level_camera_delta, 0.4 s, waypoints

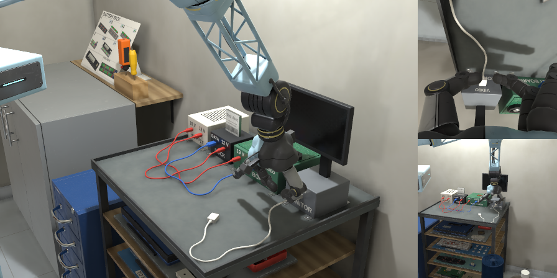R 175 608 1035, 19 97 18, -60 -3 80, 20, tips 0 -23 158, 30 125 157, 0 21 160, -30 123 158. Base. Camera 676, 0 41 91, 100 0 0

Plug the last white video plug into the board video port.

R351492458501455500501t500499500i500500500m500501500r500502498 B500500500
